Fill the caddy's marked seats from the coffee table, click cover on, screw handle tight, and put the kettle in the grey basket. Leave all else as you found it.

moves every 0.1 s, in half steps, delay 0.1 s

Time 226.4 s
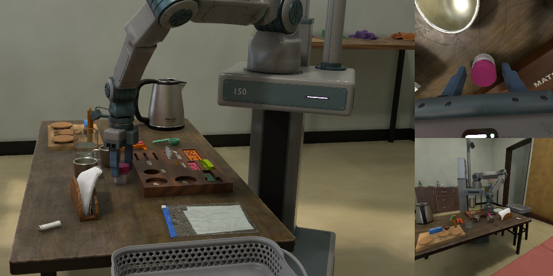C515 R446625605501600500536500593062e481506551

R500502500
hold
R500500500500500500470
hold
hold
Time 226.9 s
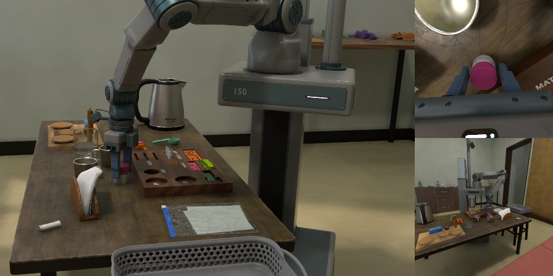C515 R446626605500600500536500593041e481507551

hold
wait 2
R502468500
R504436500
R516422502500496500500
R537430506500494500500e529444485
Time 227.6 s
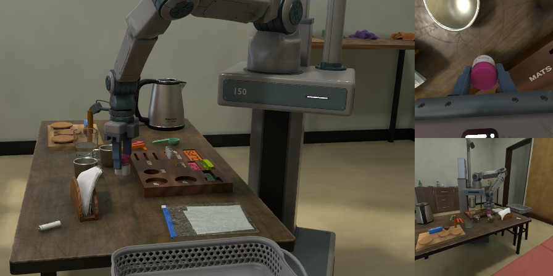C515 R446618605500600500536500593041e482502550

R568458511500490500500e530468483
R590492513500486498500e526496481
R580524512500488498500e514520482
R555536508502492500500
R529528505
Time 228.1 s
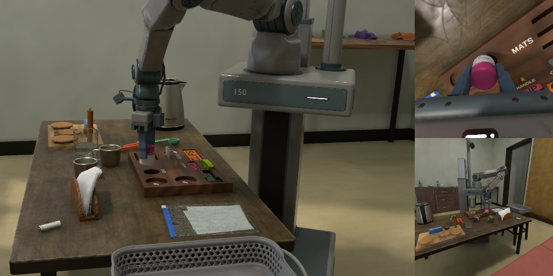C515 R465614608501600500526500596041e489498545

R510510503500498500500
hold
hold
R496510502
R496518504
